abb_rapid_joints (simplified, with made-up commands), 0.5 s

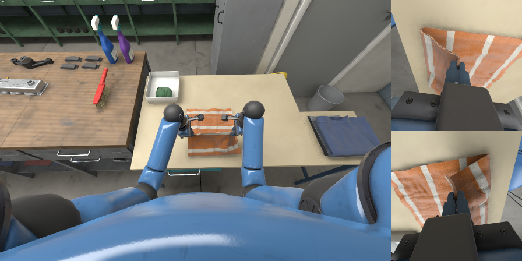R joints 5 3 117 6 -114 89, 454 -225 917, 11 9 -99, -99 2 -11, 7. L joints -24 9 108 12 -105 116, 461 -2 917, 10 -27 -96, 99 -3 11, 4. Torso joints 708. Base. Camera 96 -4 1616, 48 -3 -88, -6 -100 0
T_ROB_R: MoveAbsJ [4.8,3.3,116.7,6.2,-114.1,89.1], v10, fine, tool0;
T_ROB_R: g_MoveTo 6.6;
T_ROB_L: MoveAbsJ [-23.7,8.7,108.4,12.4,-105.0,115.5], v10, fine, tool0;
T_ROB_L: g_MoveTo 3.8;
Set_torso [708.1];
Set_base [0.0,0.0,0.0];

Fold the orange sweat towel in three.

T_ROB_R: MoveAbsJ [4.1,9.8,103.5,5.5,-114.5,89.8], v150, fine, tool0;
T_ROB_R: g_MoveTo 4.7;
T_ROB_L: MoveAbsJ [-21.7,15.3,94.8,13.8,-105.5,114.5], v150, fine, tool0;
T_ROB_L: g_MoveTo 2.4;
Set_base [-0.2,-0.1,0.0];
